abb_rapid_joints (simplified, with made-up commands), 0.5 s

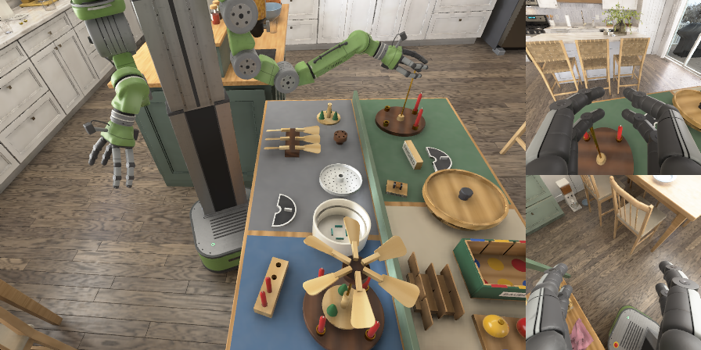R joints -8 -64 93 96 96 132 -86, 391 -299 276, 31 -53 -79, -87 -50 0, 126, tips 18 -74 147, 18 74 147, -18 74 147, -18 -74 147. L joints 85 1 45 67 53 -60 70, 259 832 277, 54 77 -34, 81 -58 -1, 25, tips 18 21 147, 18 -20 147, -18 -21 147, -18 21 147. Torso joints 809. Base. Camera 1105 -24 839, -68 16 -71, 31 95 -8
T_ROB_R: MoveAbsJ [-7.7,-63.8,92.6,95.6,95.9,131.6,-86.0], v10, fine, tool0;
T_ROB_R: g_MoveTo 126.1;
T_ROB_R: Set_thumb [18.4,-73.9,146.7];
T_ROB_R: Set_index [18.4,73.7,146.7];
T_ROB_R: Set_middle [-18.4,73.7,146.7];
T_ROB_R: Set_ring [-18.4,-73.7,146.7];
T_ROB_L: MoveAbsJ [84.6,0.8,45.3,67.0,53.1,-60.4,69.5], v10, fine, tool0;
T_ROB_L: g_MoveTo 25.4;
T_ROB_L: Set_thumb [18.4,20.9,146.6];
T_ROB_L: Set_index [18.4,-20.5,147.1];
T_ROB_L: Set_middle [-18.4,-20.8,146.7];
T_ROB_L: Set_ring [-18.4,21.2,147.0];
Set_torso [809.0];
Set_base [0.0,0.0,0.0];

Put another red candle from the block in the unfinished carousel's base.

T_ROB_R: MoveAbsJ [-7.7,-63.9,92.6,95.6,95.9,131.7,-86.0], v10, fine, tool0;
T_ROB_R: Set_middle [-18.4,73.6,146.7];
T_ROB_L: MoveAbsJ [78.7,-14.8,51.1,79.5,58.5,-68.2,70.1], v300, fine, tool0;
T_ROB_L: g_MoveTo 25.2;
T_ROB_L: Set_thumb [18.4,21.2,146.1];
T_ROB_L: Set_index [18.4,-20.6,147.1];
T_ROB_L: Set_middle [-18.4,-21.2,145.9];
T_ROB_L: Set_ring [-18.4,20.7,147.0];
Set_base [0.1,0.1,0.0];
